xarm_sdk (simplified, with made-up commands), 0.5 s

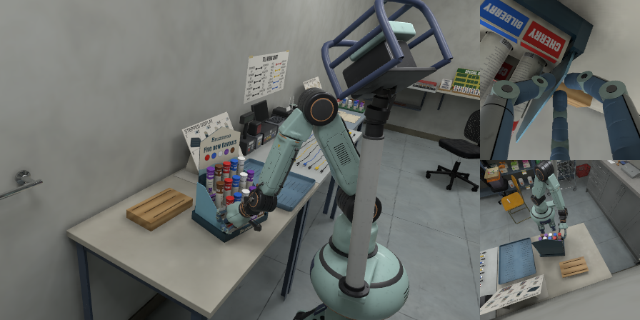R 410 140 84, 65 -19 -73, 27 96 -1, 13, tips 0 -15 147, 13 7 146, -13 7 146. Base. Camera -121 1109 853, 41 -81 -41, -86 -49 11
arm.set_servo_cartesian([409.9, 140.0, 83.7, -178.9, 42.9, 165.3])
arm.set_gripper_position(79)
arm.move_thumb(0.0, -14.7, 146.8)
arm.move_index(12.8, 7.2, 146.1)
arm.move_middle(-12.5, 7.3, 146.4)
base.move(0.0, 0.0, 0.0)

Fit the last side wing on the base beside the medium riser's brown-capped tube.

arm.set_servo_cartesian([381.4, 147.6, 115.7, -178.6, 41.9, 165.6])
arm.move_thumb(0.0, -15.1, 146.2)
arm.move_index(12.3, 7.2, 146.1)
arm.move_middle(-12.1, 7.4, 146.4)
base.move(0.2, 0.2, 0.0)
